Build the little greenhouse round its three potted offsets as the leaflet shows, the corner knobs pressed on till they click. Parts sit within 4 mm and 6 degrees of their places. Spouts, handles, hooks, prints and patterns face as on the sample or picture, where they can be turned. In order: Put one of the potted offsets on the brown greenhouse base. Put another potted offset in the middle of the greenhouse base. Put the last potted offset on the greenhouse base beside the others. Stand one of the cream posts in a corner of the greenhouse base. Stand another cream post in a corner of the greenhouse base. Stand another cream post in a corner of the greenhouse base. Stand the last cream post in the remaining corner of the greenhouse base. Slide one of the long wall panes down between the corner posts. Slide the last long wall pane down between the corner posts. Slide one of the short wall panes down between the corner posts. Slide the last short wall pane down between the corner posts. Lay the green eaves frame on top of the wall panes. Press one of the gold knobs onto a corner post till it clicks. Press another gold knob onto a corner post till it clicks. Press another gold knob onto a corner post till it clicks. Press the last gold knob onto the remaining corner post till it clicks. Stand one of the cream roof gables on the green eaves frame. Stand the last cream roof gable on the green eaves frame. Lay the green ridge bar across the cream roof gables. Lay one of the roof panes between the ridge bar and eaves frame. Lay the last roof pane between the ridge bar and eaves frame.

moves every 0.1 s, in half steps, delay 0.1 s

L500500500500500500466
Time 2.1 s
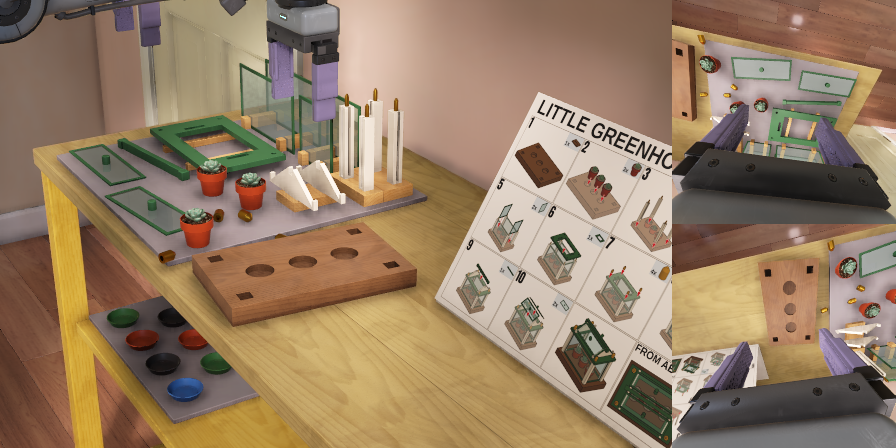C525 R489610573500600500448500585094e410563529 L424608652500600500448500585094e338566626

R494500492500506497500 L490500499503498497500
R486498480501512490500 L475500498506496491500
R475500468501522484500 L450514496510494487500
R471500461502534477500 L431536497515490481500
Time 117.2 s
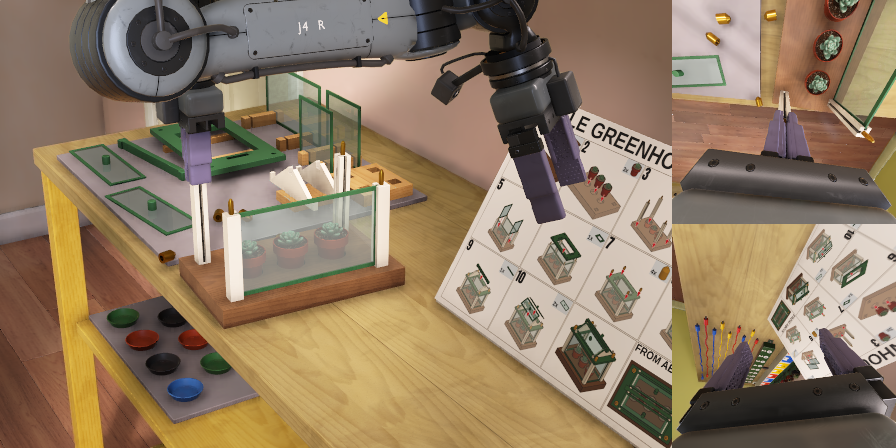C525 R557611502535592485539500592094e458561470 L454638579501600499545499410006e430554662

L500514504
L502506501
L503500499502498501514
L503498499
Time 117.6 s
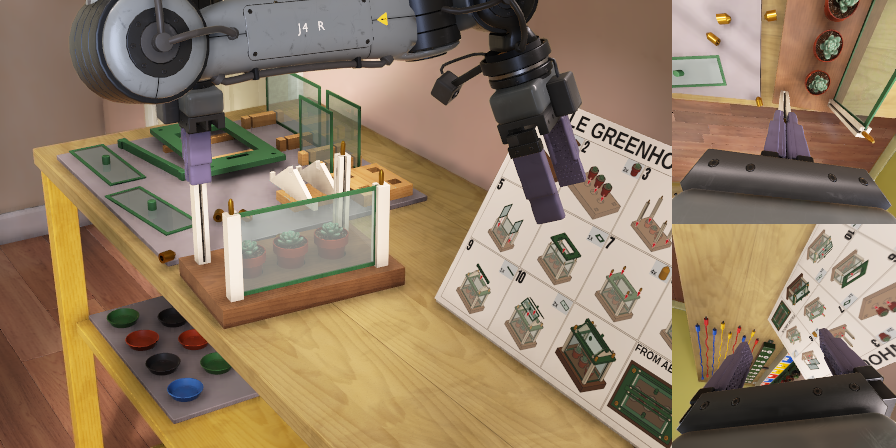C525 R557611502535592485539500592094e458562470 L454638579500600500545500411006e430555662

hold
hold
hold
hold
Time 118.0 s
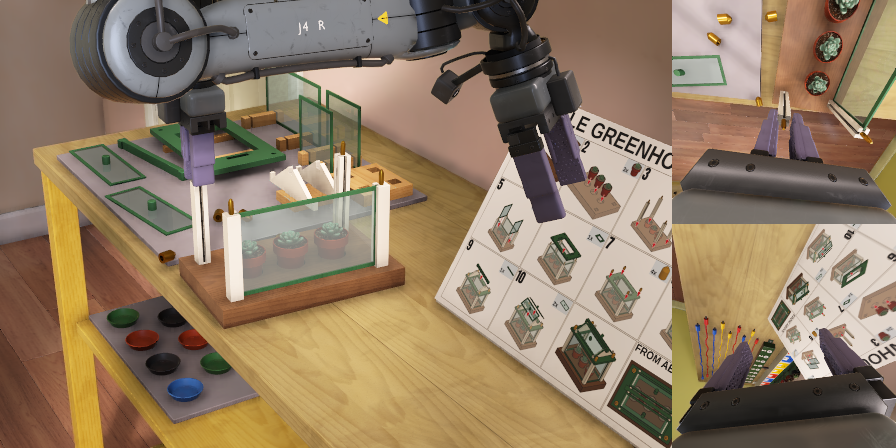C525 R557611502535592485539500592094e458562470 L454637579500600500545500411020e429555662

hold
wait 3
L500478500
L502456501
L515456505503500499500
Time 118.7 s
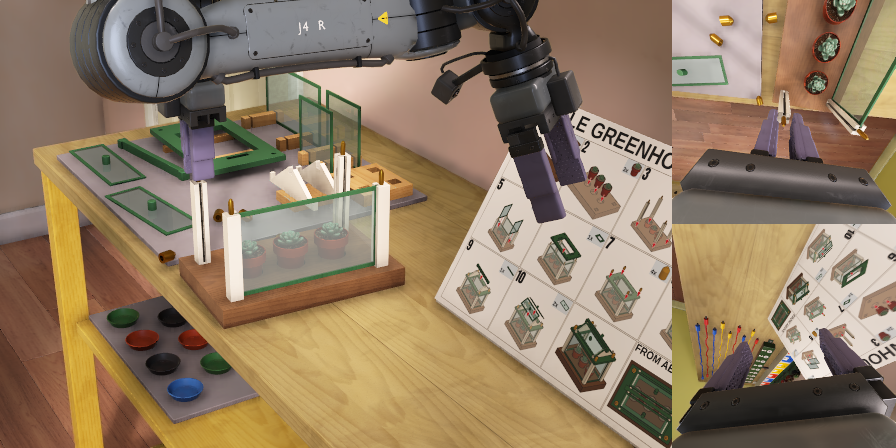C525 R557611502535592485539500592094e458562470 L454634579500600500545500411020e429555662

L534466511507498499500
L565478522512496499500
L587490535512496499500
L602496546509496500500
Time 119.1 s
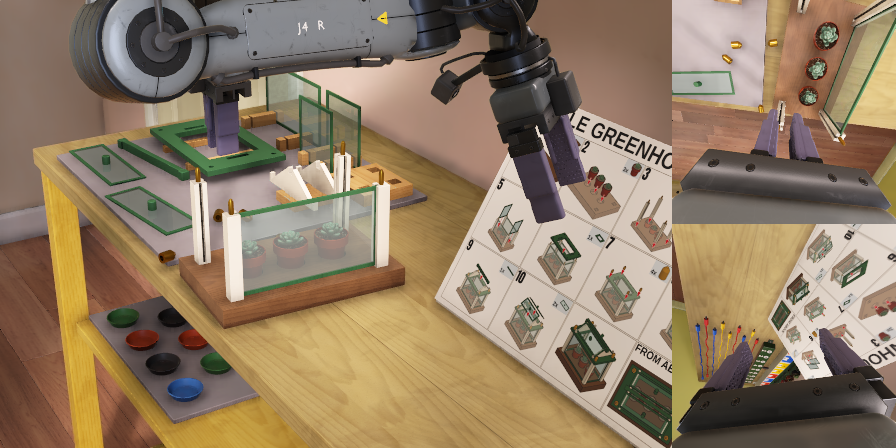C525 R557611502535592485539500592094e458562470 L465627583501600506547505412020e422555658

L608496553
L609496555498502499500
L604498555492504499500
L589504551489504500500
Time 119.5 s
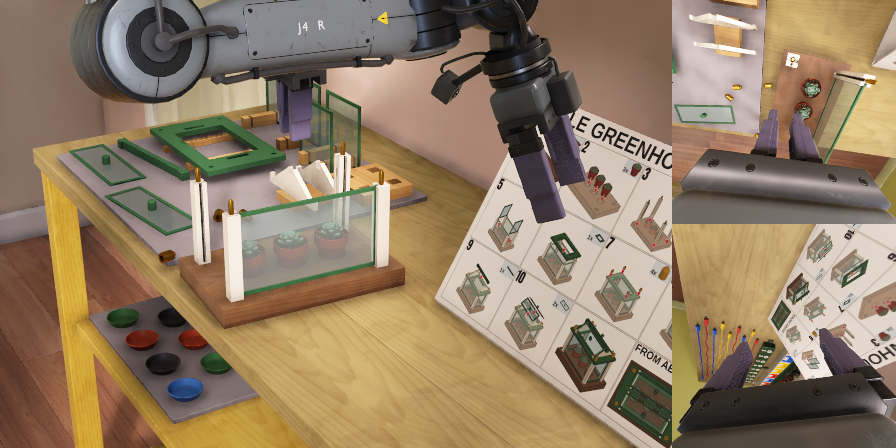C525 R557611502535592485539500592094e458562470 L488626595500600507547506412020e414560642

L571512543491504500500
L545524527494502499500
L525534513496502498500
L508538506
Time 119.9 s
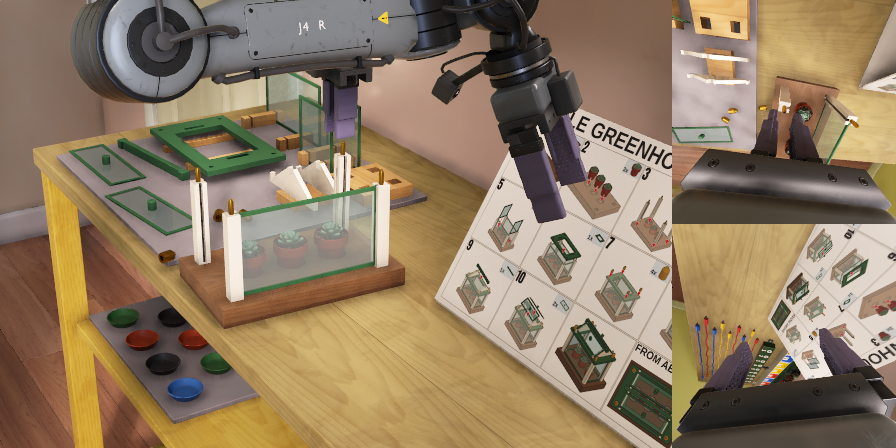C525 R557611502535592485539500592094e458562470 L501631603500600500546500411020e416563625

L504534502
L501520498
hold
hold
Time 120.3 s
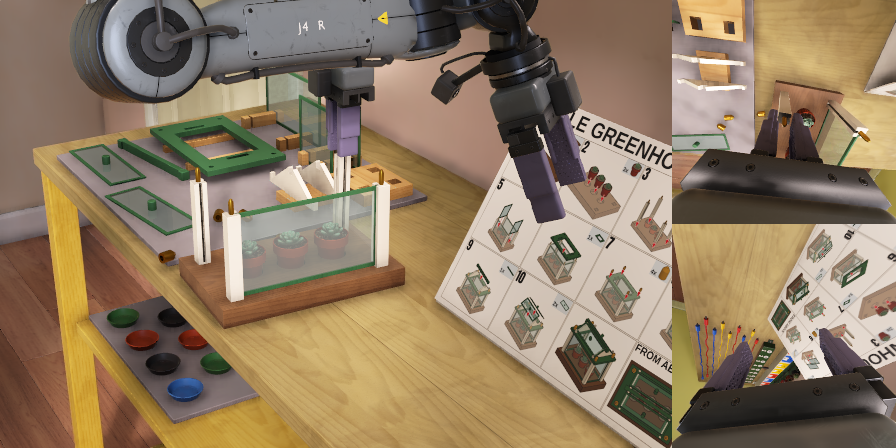C525 R557611502535592485539500592094e458562470 L502637603500600500545500411020e418564629

hold
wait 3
L500502500e495498498
L500504500500500500480
hold
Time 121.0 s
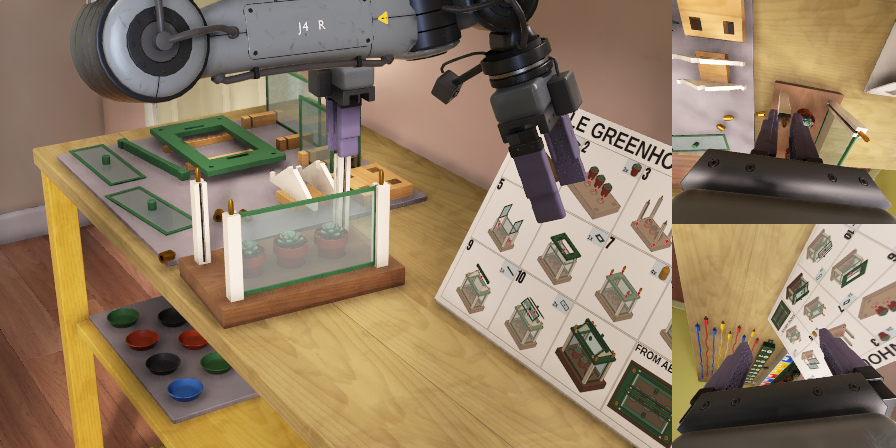C525 R557611502535592485539500592094e458561470 L502637603500600500545500411020e418563628

hold
hold
L500500500
hold
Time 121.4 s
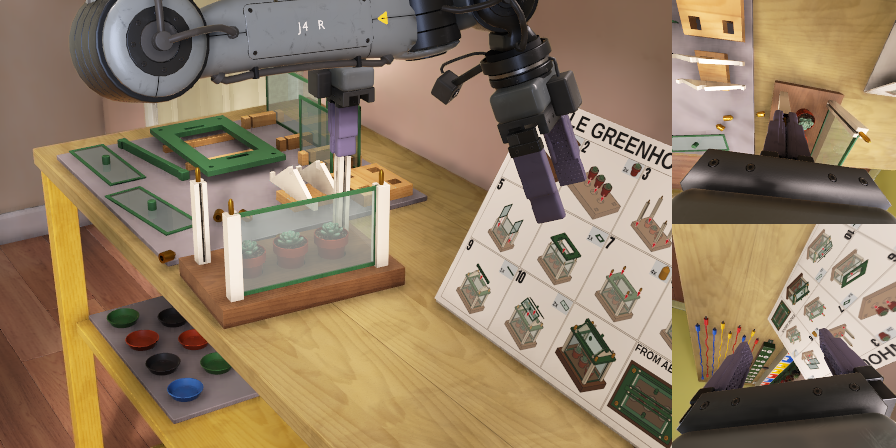C525 R557611502535592485539500592094e458561470 L502637603500600500545500411006e418563628

hold
L496504500
L494508499
L491516500
L489524500
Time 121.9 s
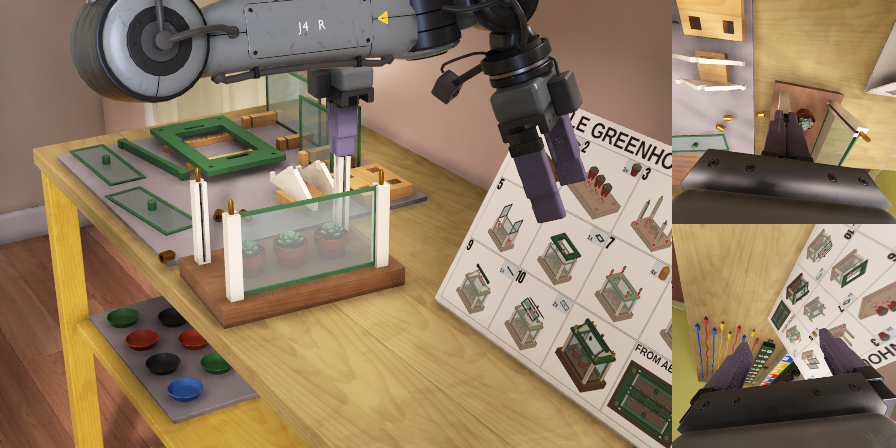C525 R557611502535592485539500592094e458561470 L501637603501600500545500411006e417563629

L488528501
L486534502
hold
hold
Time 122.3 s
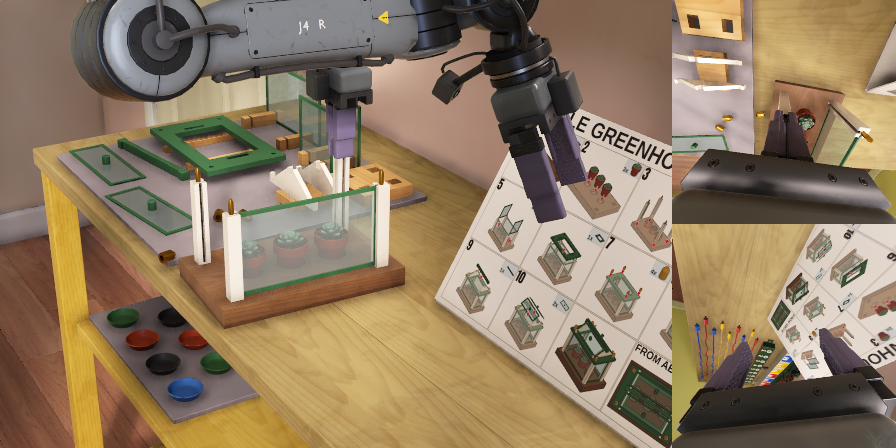C525 R557611502536592485539500592094e458561470 L501638603501600500545499411006e417563630

L490526502
L495516502
L497508501
L500502500500500500514
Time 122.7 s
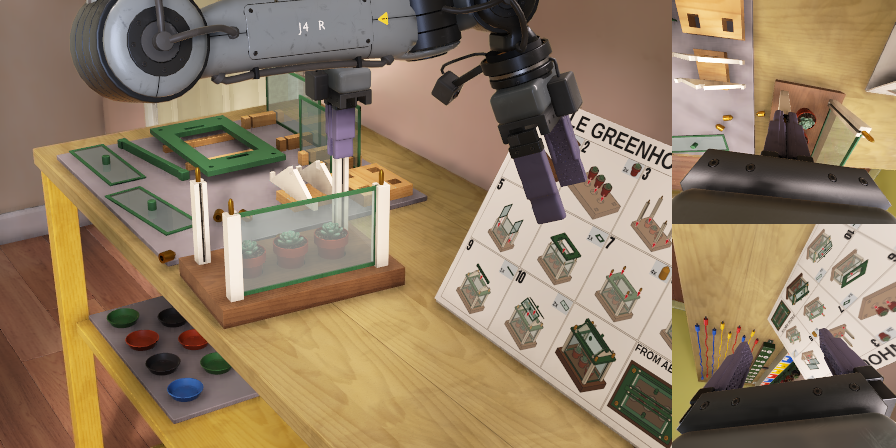C525 R557611502535592485539500592094e458562470 L501638603500600500545500411006e417563629

L502500501
hold
hold
hold
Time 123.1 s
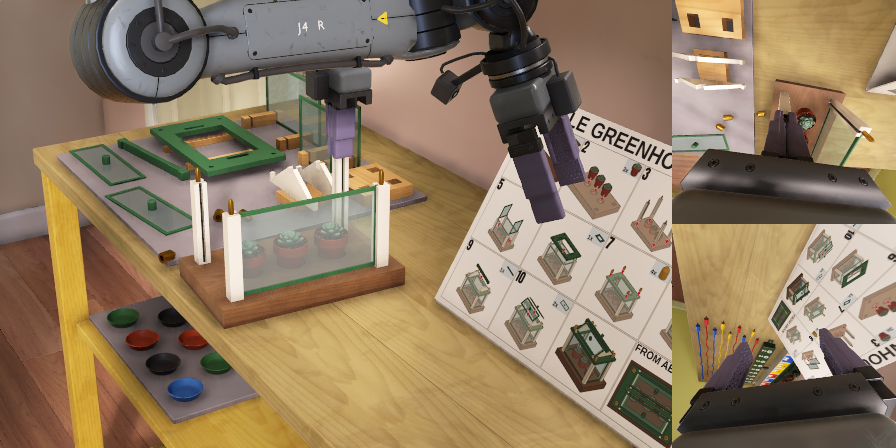C525 R557611502535592485539500592094e458562470 L501638603500600500545500411006e417563629

hold
hold
hold
hold
hold
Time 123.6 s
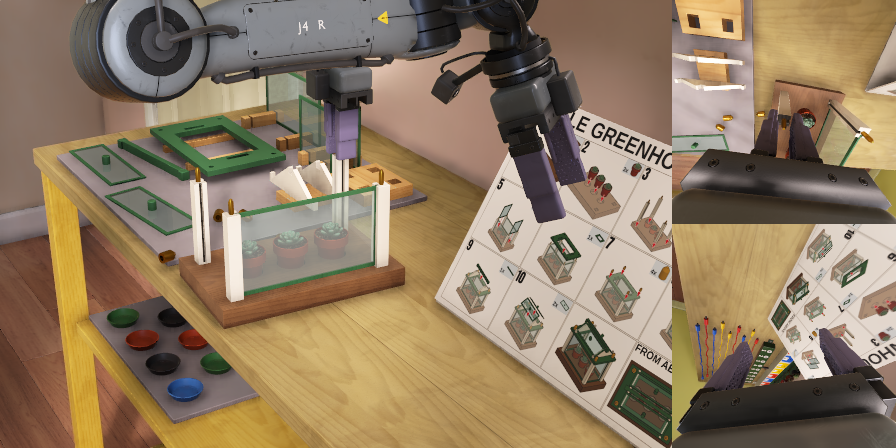C525 R557611502535592485539500592094e458561470 L501638603500600500545500411020e417563629

hold
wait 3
L498478499
L499458502502498501508
L497458516503492499500
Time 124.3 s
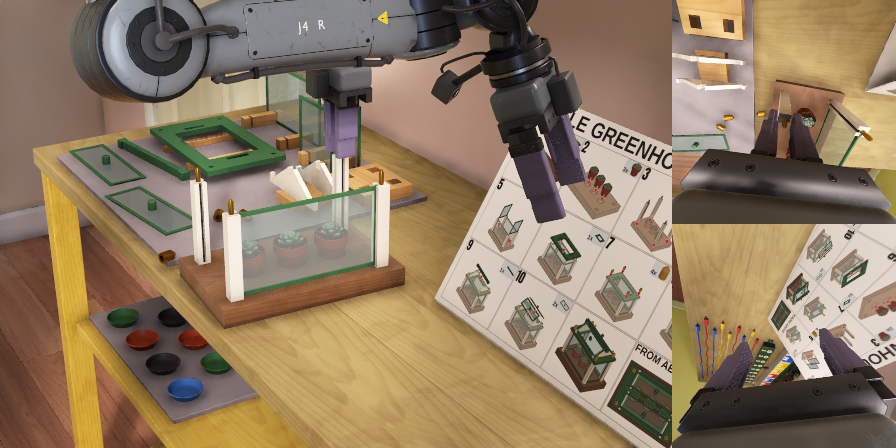C525 R557611502535592485539500592094e458561470 L501636603500600500545500411020e417563628

L492468538506484496500
L484480570512474497500
L480488594517464497500
L477492610520454496500
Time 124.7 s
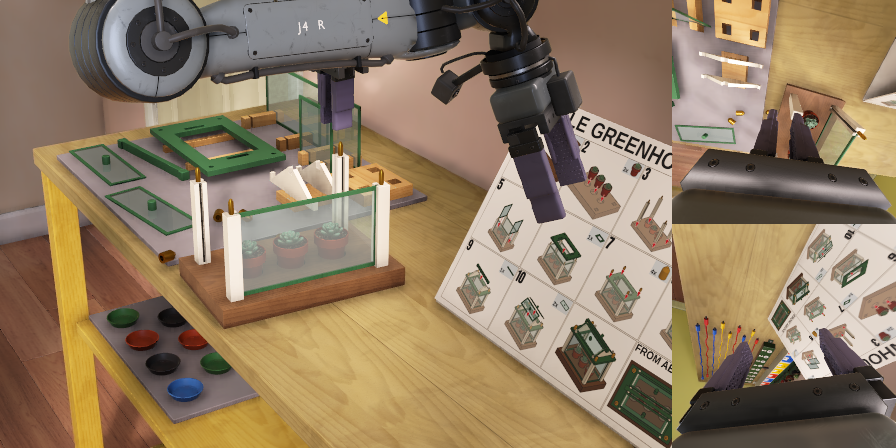C525 R557611502535592485539500592094e458561470 L499628612502600505556503417028e412561631

L473496619520448496500
L472500621519446497500
L471502619518444499500
L471502619517444501500
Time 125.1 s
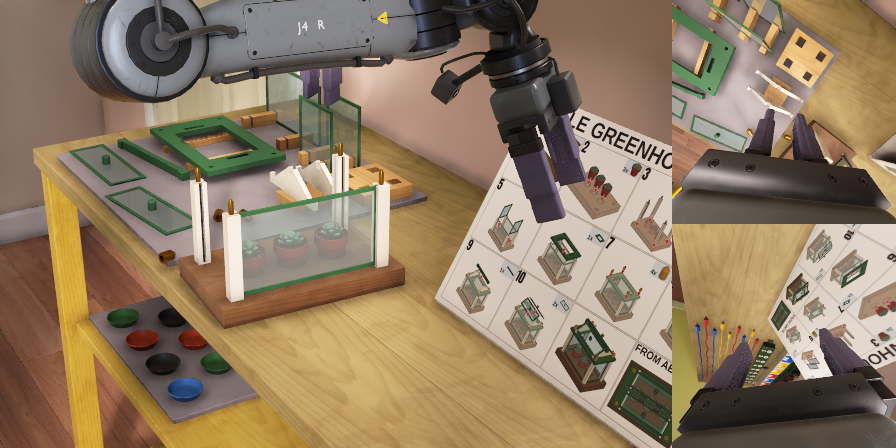C525 R557611502535592485539500592094e458561470 L493627638500598520583511445028e406557641

L469504618514444502500
L469506618508444501500
L471506614504448502500
L474508613500452500500
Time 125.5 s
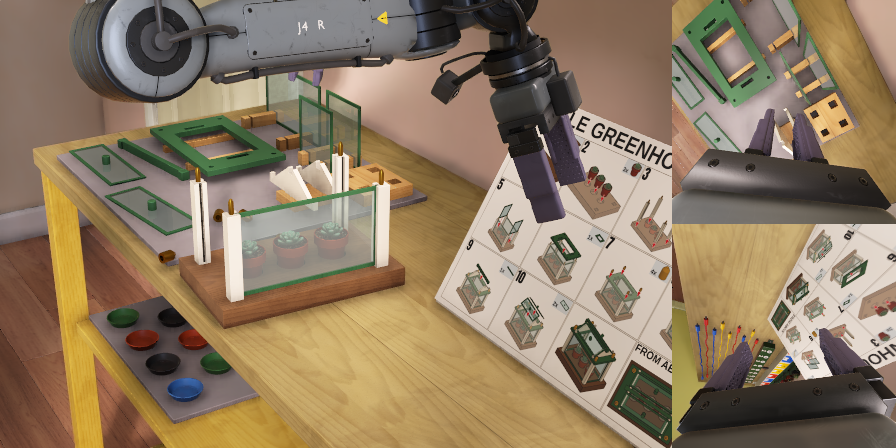C525 R557611502535592485539500592094e458561470 L486628664488596527598516487028e405557638

L475508614497454497500
L474510611494458495500
L474512611492462494500
L476514612490468489500
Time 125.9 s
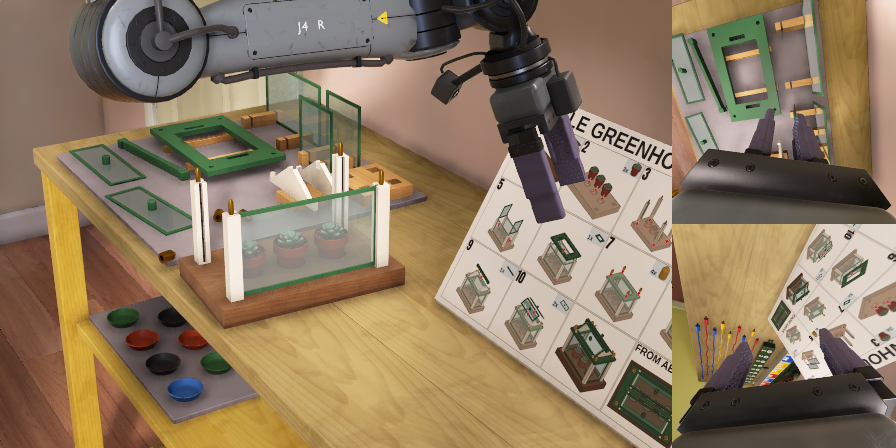C525 R557611502535592485539500592094e458561470 L480630690482597518596514522028e416563630

L481514612489472484500
L481518610488476484500
L484518609490480483500e581494558
L488518595492484483500e563486561
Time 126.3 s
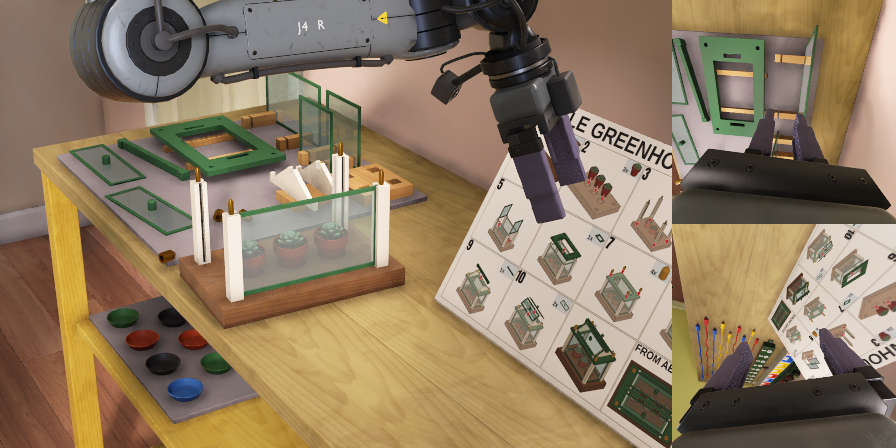C525 R557611502535592485539500592094e458561470 L475634714489599505590508543028e435565635

L491520575495490487500
L496522549498494490500
L499524522
L503518503501500498500
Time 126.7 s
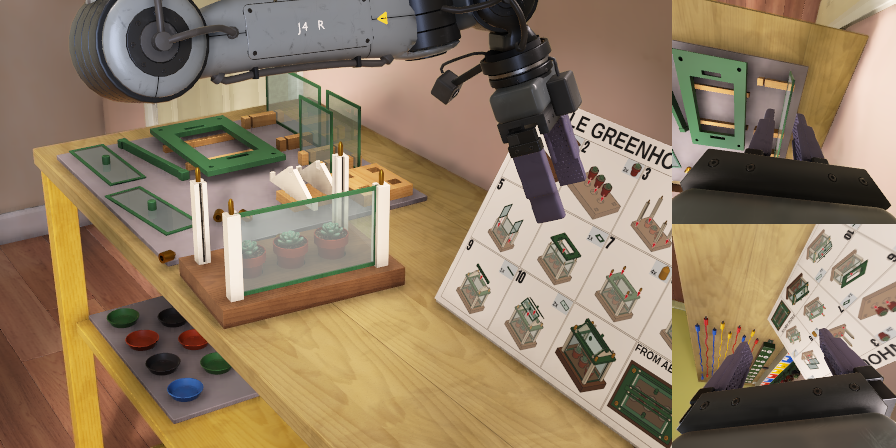C525 R557611502535592485539500592094e458561470 L472638731499600500586501552028e446562647

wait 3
L500500500
hold
hold
L501516498
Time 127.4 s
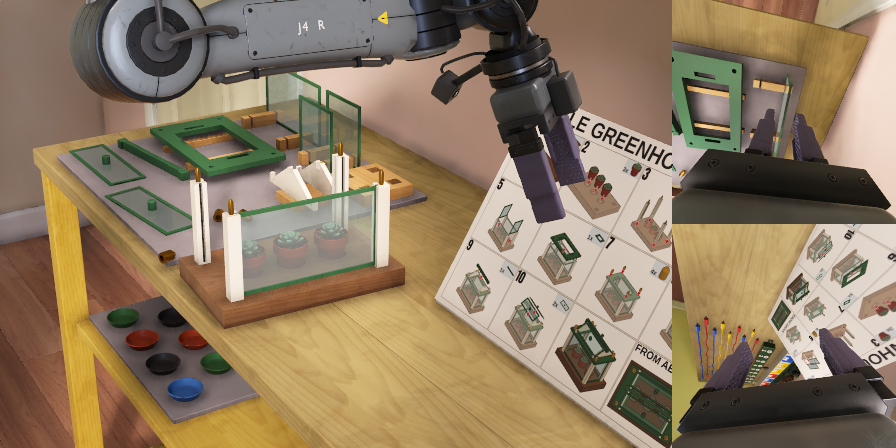C525 R557611502535592485539500592094e458561470 L473640732500600500586500552028e446561649

L503534497
L504540495
L504538495
L502538495
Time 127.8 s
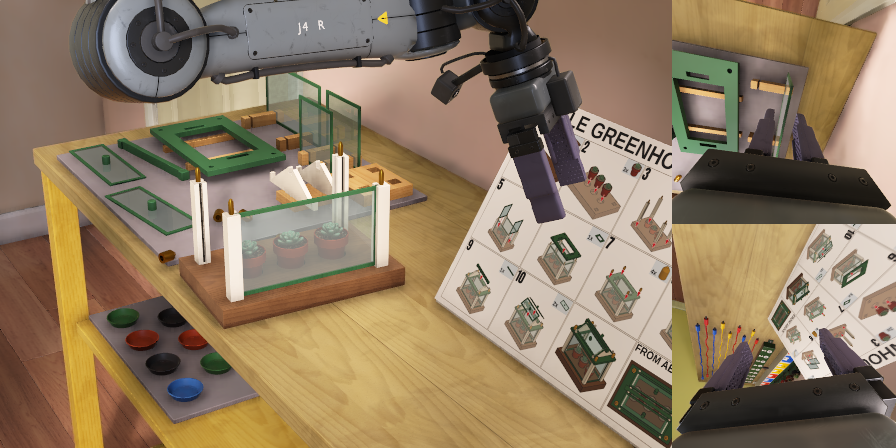C525 R557611502535592485539500592094e458561470 L473646731500600500586500552028e446561650

L502538495
L504538495
L504536495
L504532495
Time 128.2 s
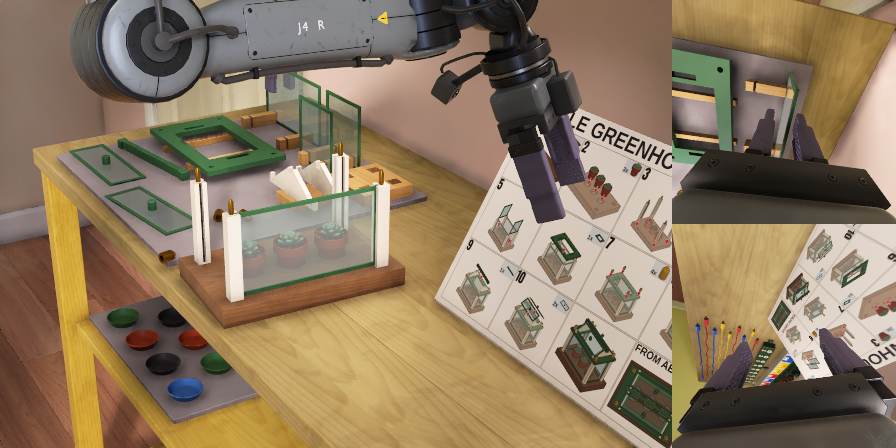C525 R557611502535592485539500592094e458561470 L474655730500600500586500552028e447559654

L502530495
L501518498
hold
hold
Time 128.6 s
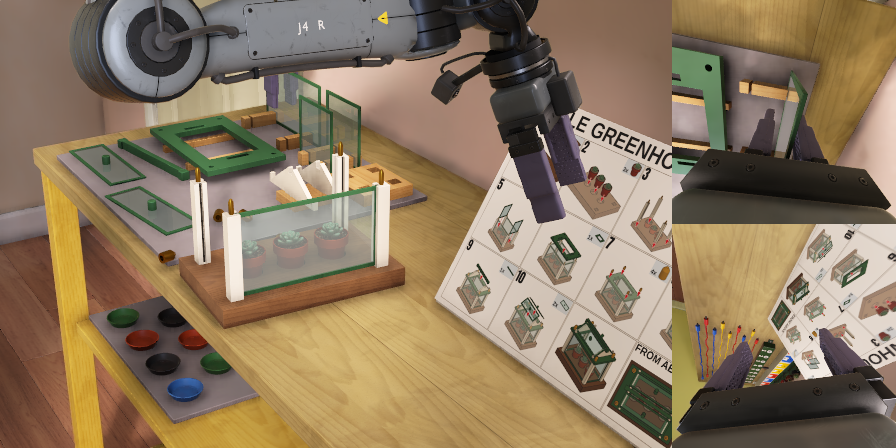C525 R557611502535592485539500592094e458561470 L474661729500600500586500552028e449557657

L501500498500498500472
hold
hold
hold
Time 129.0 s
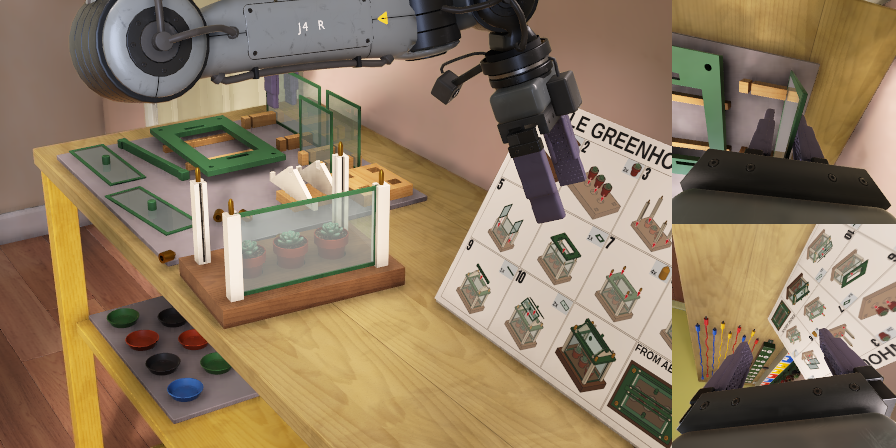C525 R557611502535592485539500592094e458561470 L474661729500600500585500552027e449558657

hold
hold
hold
hold
L500480500
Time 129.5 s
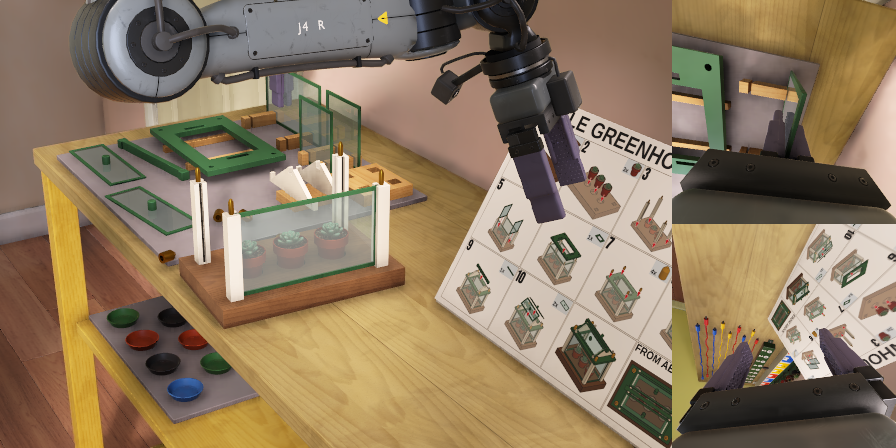C525 R557611502535592485539500592094e458561470 L474661729500600500585500552007e449558657

L500460500
L500450500500502500500
L498446499501504503500
L496440500508516512500
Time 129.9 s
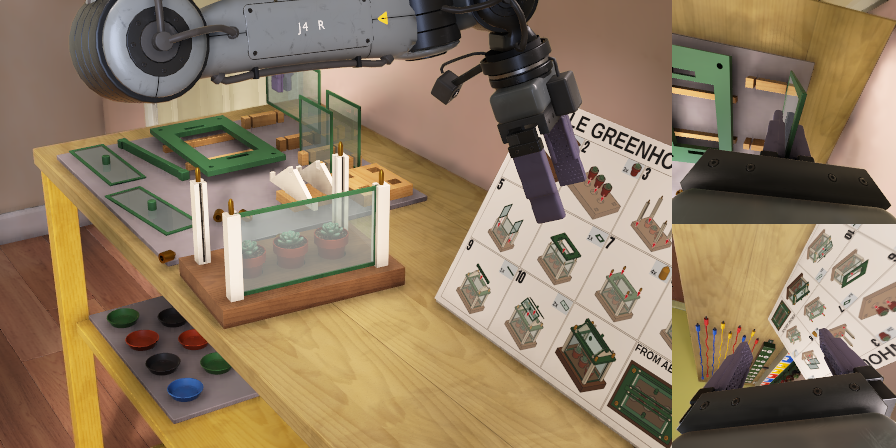C525 R557611502535592485539500592094e458561470 L474652729500600501586500552007e446560652

L495434498515530520500
L498428486520540524500
L500424471524546524500
L501430454525552522500e396494473
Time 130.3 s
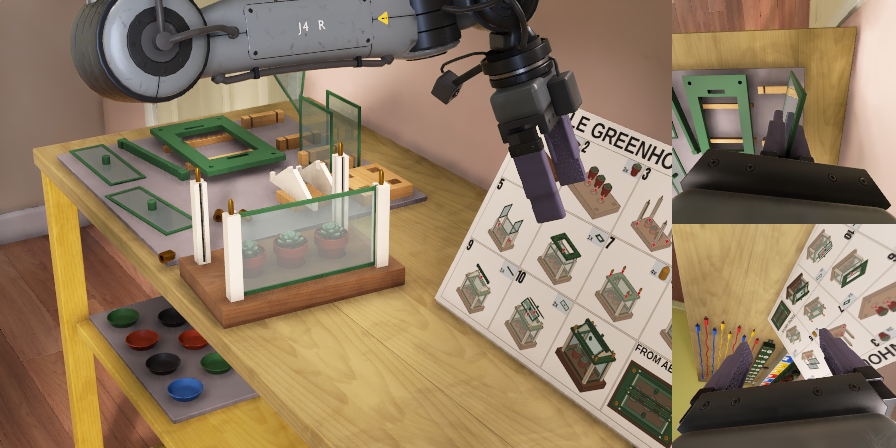C525 R557611502535592485539500592094e458561470 L474636727486598516595509530007e436563645

L503440440524554520500e386480486
L510452423522556514500e380464503
L513462412518560508500e384448520
L515472397512560503500e396440528
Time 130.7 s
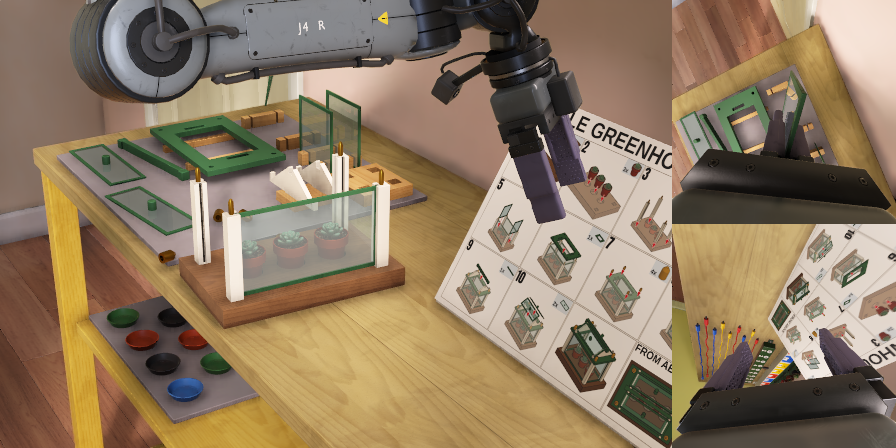C525 R557611502535592485539500592094e458562470 L475624712486591540598519491007e410558643

L516480387504560502500e417438533
L517486378496556500500e440448521
L515490378487550499500e457466503
L514494375482546501500e471488476
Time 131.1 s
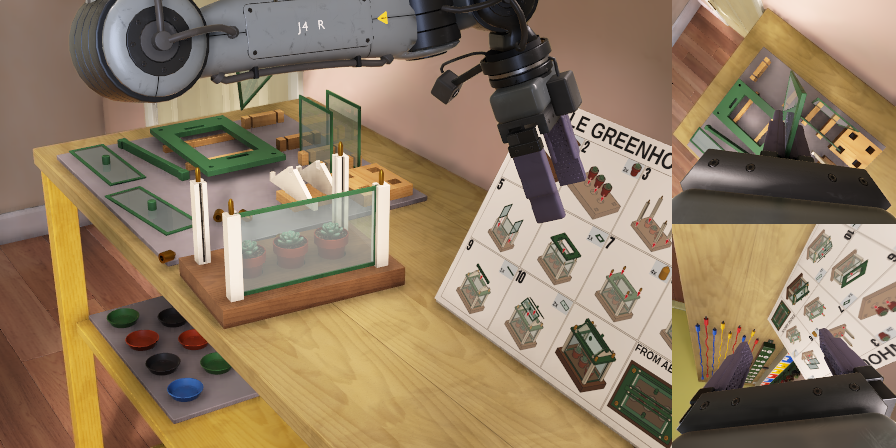C525 R557611502535592485539500592094e458561470 L479619686504590543584520450007e392545650

L514496375479540504500e483510449
L514498370477534507500e495524428
L511498371476530509500
L511498373478526510500
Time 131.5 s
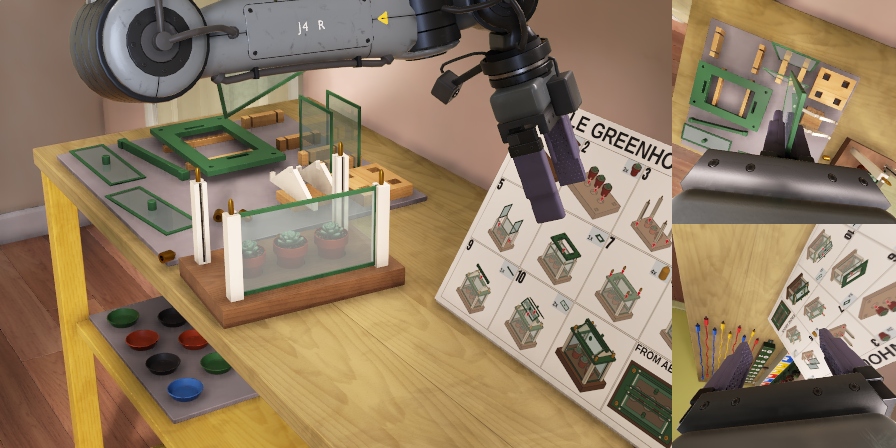C525 R557611502535592485539500592094e458561470 L481618657511596526565513425007e387545641

L511500373481522509500
L510498375483518510500
L508500374483514510500
L508500374485510509500
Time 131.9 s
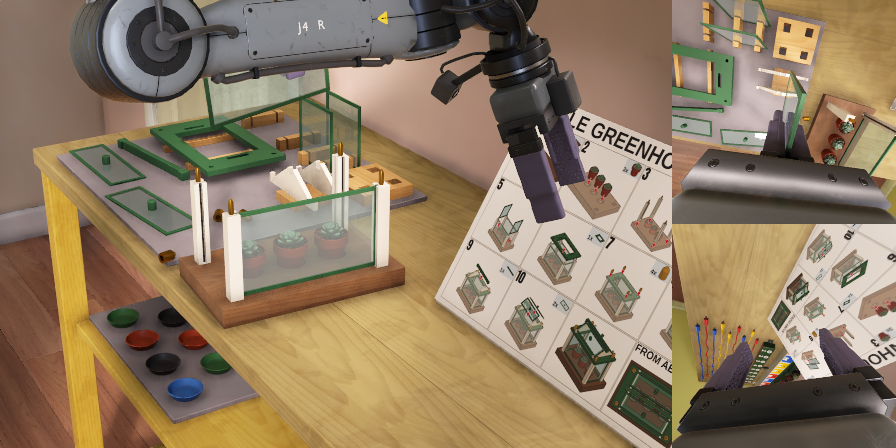C525 R557611502535592485539500592094e458561470 L484617629507599510552505415007e391550631

L509500377487510510500
L508502390490508507500
L506506402493504506500
L503514435496502505500
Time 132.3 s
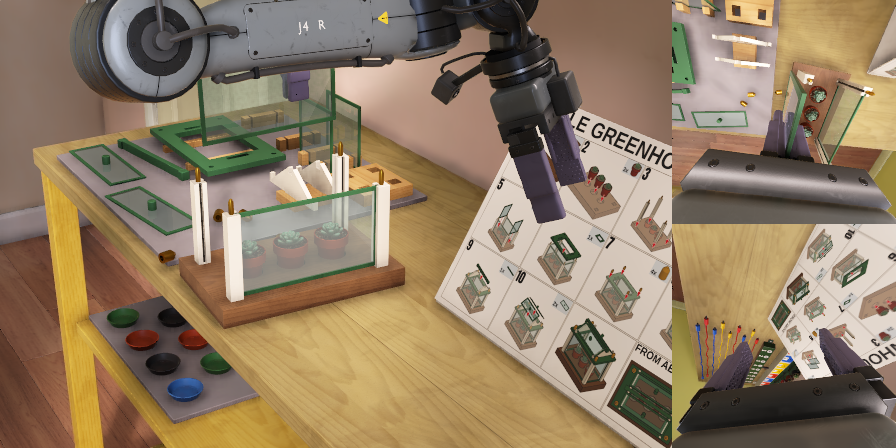C525 R557611502535592485539500592094e458561470 L486618603502600502546501411007e399555631

L502520461
L498516484
hold
hold
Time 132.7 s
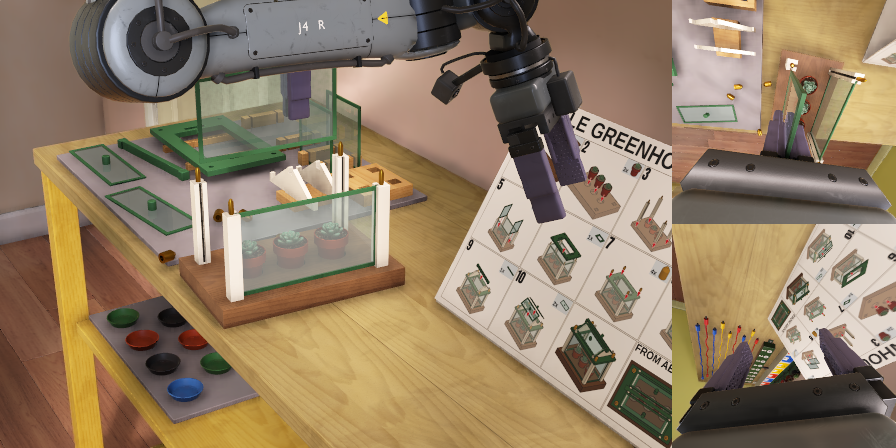C525 R557611502535592485539500592094e458561470 L486621596500600500545500411007e405558633

hold
hold
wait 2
L502502501
L504506500
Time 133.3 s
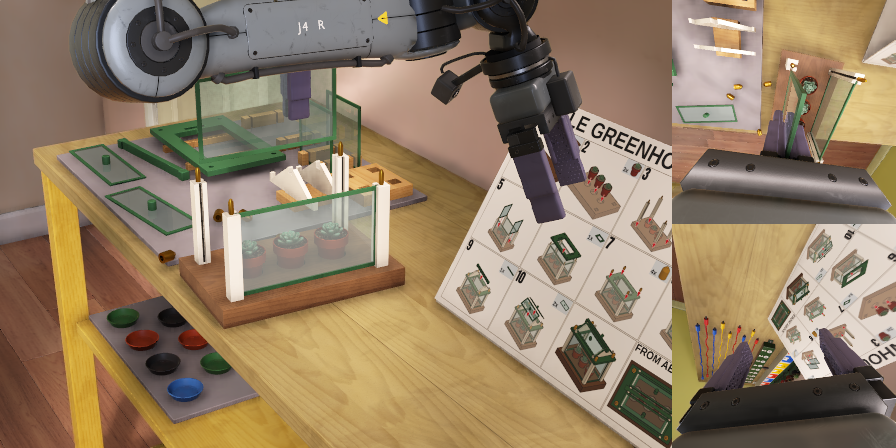C525 R557611502535592485539500592094e458561470 L486621596500600500545500411007e405558633

L504508500498500499500
L502510501
L498512499
L500512500
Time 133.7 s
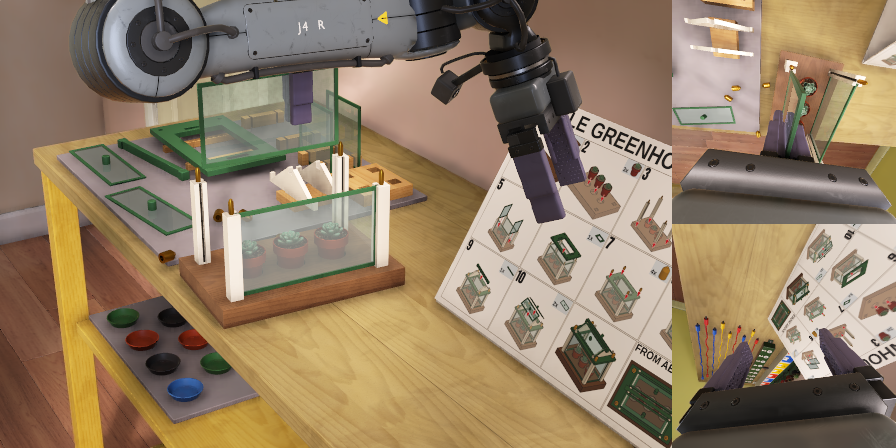C525 R557611502535592485539500592094e458561470 L486623596501600500545499411007e405558633

L500510500
L500510500
L500510500
L500512500
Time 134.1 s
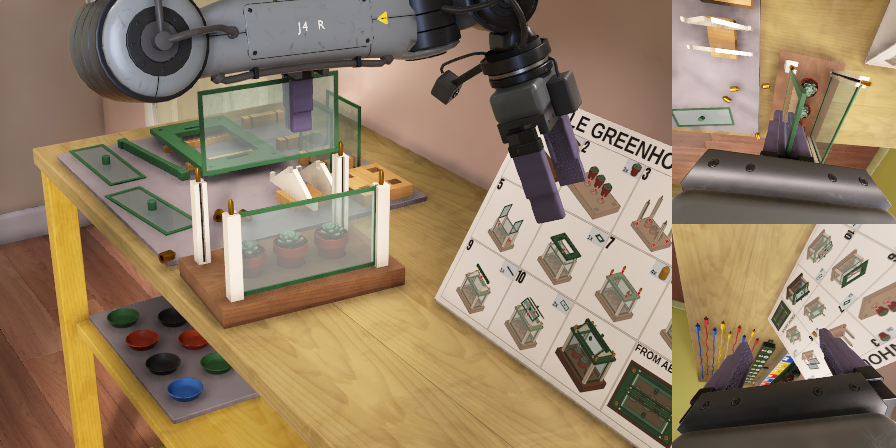C525 R557611502535592485539500592094e458561470 L486626596501600500545499411007e406558634

L500512500
L500510500
L500510500
L500510500
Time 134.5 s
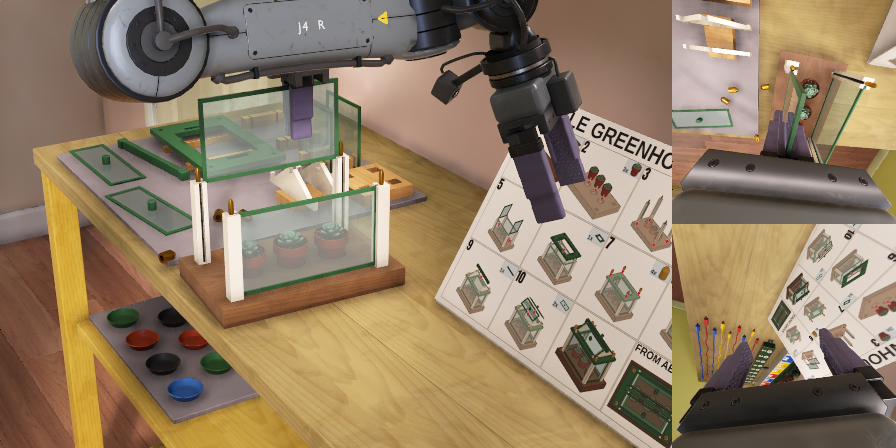C525 R557611502535592485539500592094e458561470 L486628596501600500545499411007e407558635

hold
hold
L500518500
L500538500
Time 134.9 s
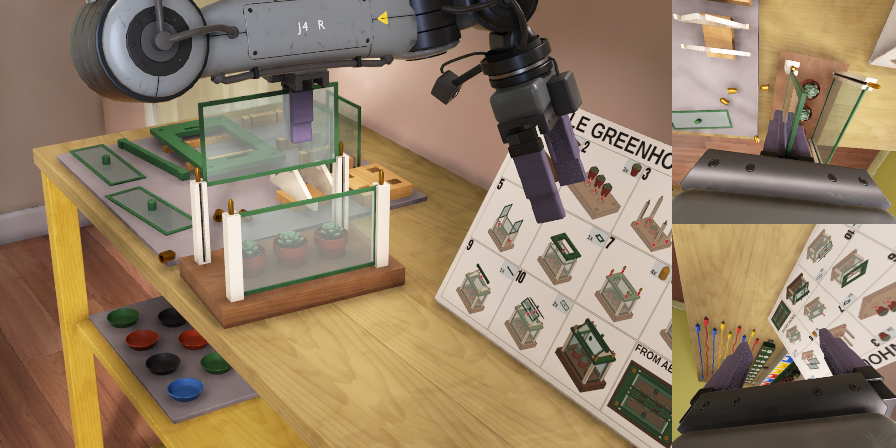C525 R557611502535592485539500592094e458561470 L486630596501600500545499411007e407559636

L500548500
L500552500e516506507
L500556500e516506503
L500554500e522506505
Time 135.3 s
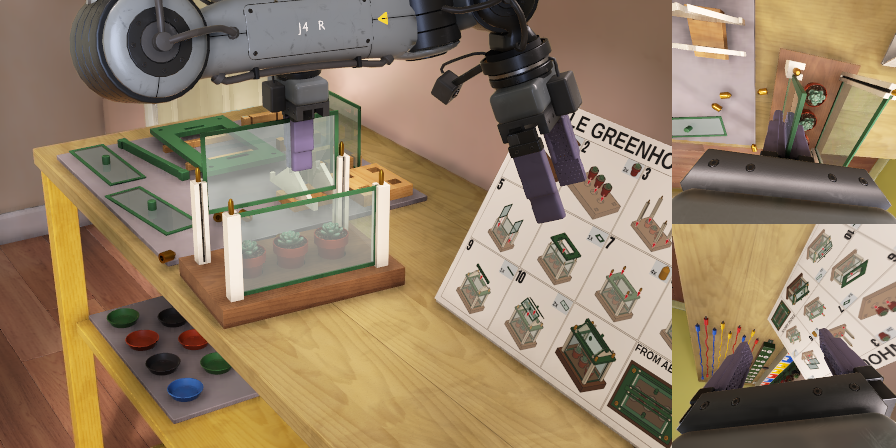C525 R557611502535592485539500592094e458562470 L486641596500600500546500411007e411559639

L500552500
L500548500
L500536500
L500522500
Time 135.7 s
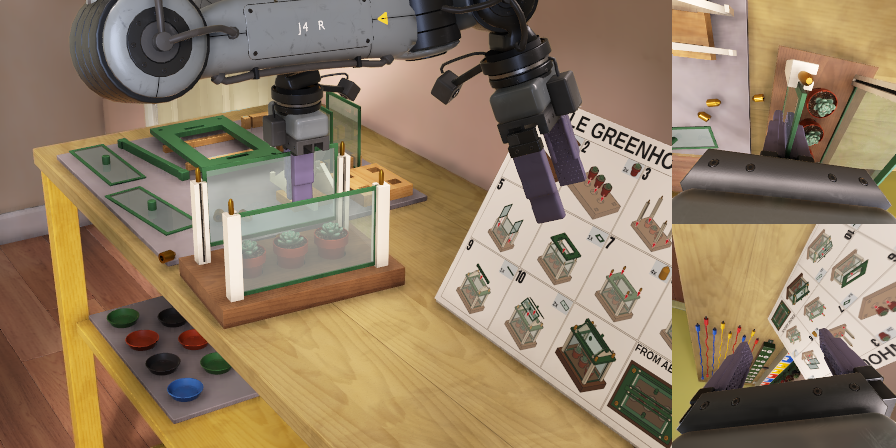C525 R557611502535592485539500592094e458562470 L486652596501600500545499411007e416561640

L500518500
L500516500
L500508500
L500502500
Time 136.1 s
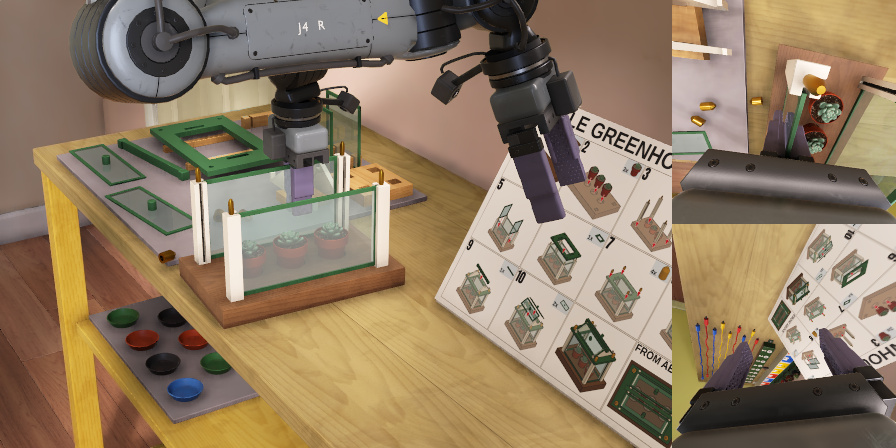C525 R557611502535592485539500592094e458562470 L486656596501600500545499411007e418561640

hold
hold
L500500500500502500515
hold
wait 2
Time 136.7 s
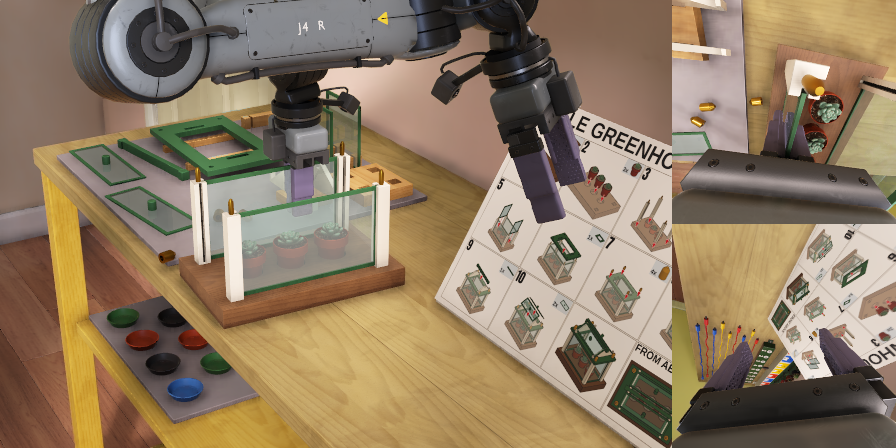C525 R557611502535592485539500592094e458562470 L486656596501600500545499411007e418561640

hold
hold
hold
hold
L500478500
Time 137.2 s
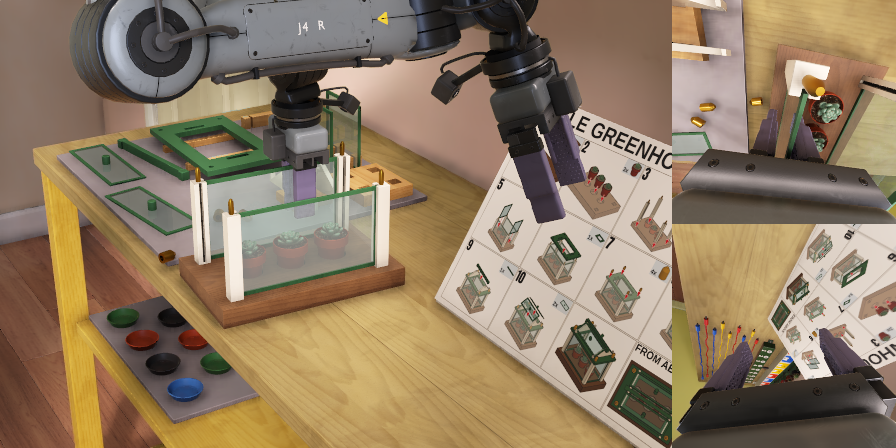C525 R557611502535592485539500592094e458562470 L486656596501600500545499411022e418561640

L500454500
L500442500
L500438500
L502436501
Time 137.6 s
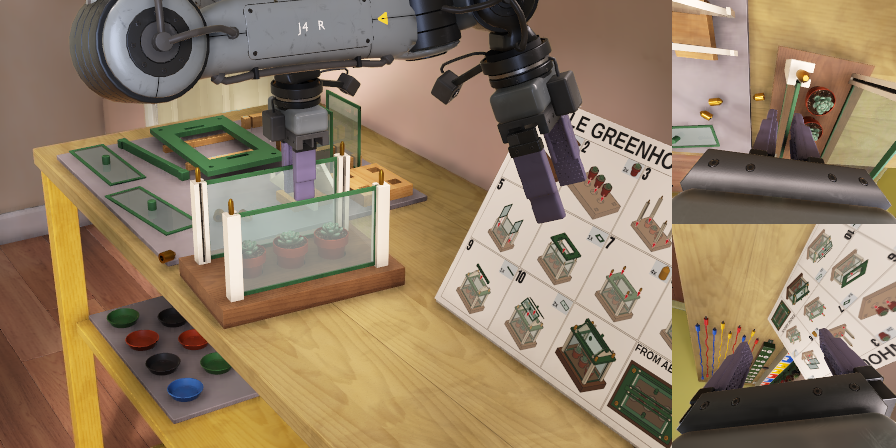C525 R557611502535592485539500592094e458562470 L486648595501600499545499411022e415560641

L500438504502498501506
L505446522502488501500
L513454545504474500500
L518460574509460500500
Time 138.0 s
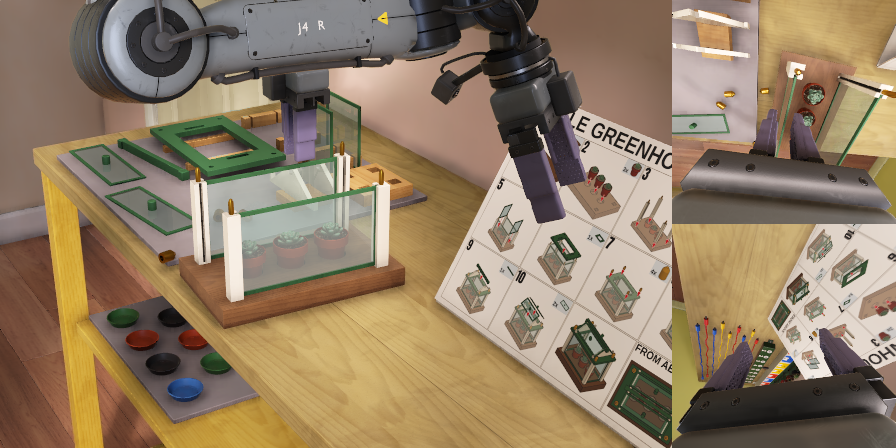C525 R557611502535592485539500592094e458562470 L487634598501600500548500412022e409559637

L520464597512448499500
L517472604512442499500
L511480603511438500500
L509486603508438501500
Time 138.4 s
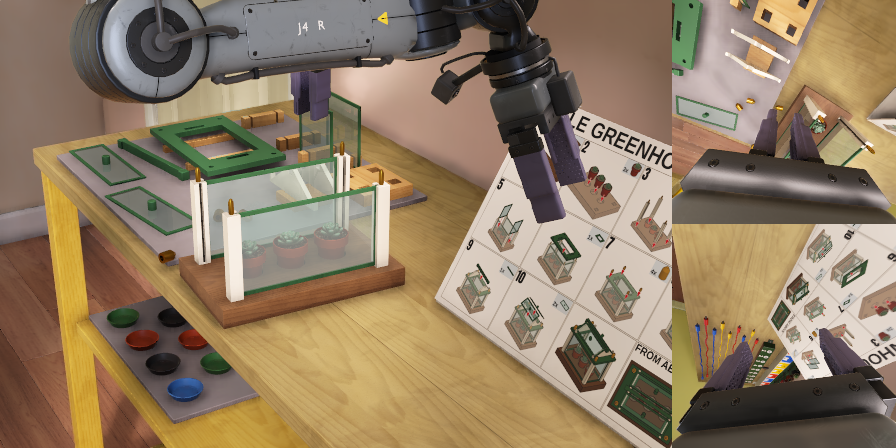C525 R557611502535592485539500592094e458562470 L491626617500600508577505436022e404558633

L507490602504438502500e509508460
L503496602502436501500e520512456
L500502603500436500500
L498508607499438497500
